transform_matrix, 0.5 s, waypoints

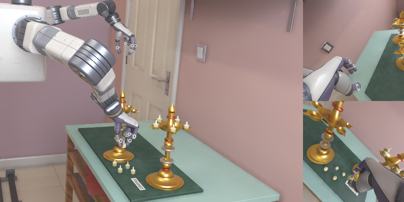R 390 -257 945, 0 0 -100, 98 21 0, 4, tips 15 34 125, 15 61 125, 7 45 65, -10 41 58, -22 41 52. L 538 200 1233, 0 0 -100, -87 50 0, 36, tips 15 -21 125, 24 -72 126, 6 -73 126, -10 -40 66, -22 -39 60. Base. Camera -83 -1474 1440, 41 88 -24, 91 -40 8
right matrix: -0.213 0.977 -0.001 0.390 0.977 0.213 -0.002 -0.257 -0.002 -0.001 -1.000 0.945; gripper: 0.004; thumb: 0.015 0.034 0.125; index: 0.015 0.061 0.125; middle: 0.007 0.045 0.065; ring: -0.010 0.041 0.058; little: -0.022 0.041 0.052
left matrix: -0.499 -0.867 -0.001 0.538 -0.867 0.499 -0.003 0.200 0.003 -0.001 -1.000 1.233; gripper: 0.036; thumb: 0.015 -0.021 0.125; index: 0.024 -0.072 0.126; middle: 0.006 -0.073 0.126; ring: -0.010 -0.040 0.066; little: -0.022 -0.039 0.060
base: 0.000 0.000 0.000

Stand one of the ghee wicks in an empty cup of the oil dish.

right matrix: -0.298 0.955 0.001 0.417 0.955 0.298 -0.002 -0.193 -0.002 0.000 -1.000 1.042; gripper: 0.000; thumb: 0.016 0.042 0.122; index: 0.017 0.053 0.123; ring: -0.011 0.042 0.058; little: -0.021 0.040 0.053
left matrix: -0.499 -0.867 0.000 0.538 -0.867 0.499 -0.003 0.200 0.002 -0.001 -1.000 1.233; gripper: 0.037; thumb: 0.016 -0.021 0.125; index: 0.024 -0.073 0.126; middle: 0.006 -0.072 0.126; little: -0.021 -0.039 0.059
